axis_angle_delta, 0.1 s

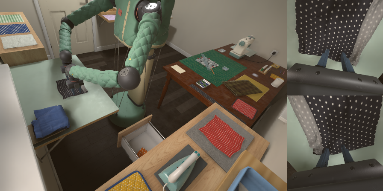R 612 -63 813, 0 0 -100, 100 -6 0, 38. L 632 136 813, 0 0 -100, -100 -1 0, 38. Base. Camera 837 1038 1663, -53 -50 -69, -78 61 16

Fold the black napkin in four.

right position: 0.0 0.0 -0.3; rotation: 0.16 0.98 0.08 0.1; gripper: 3.7
left position: 0.0 0.0 -0.2; rotation: -0.84 0.50 -0.20 0.2; gripper: 3.6
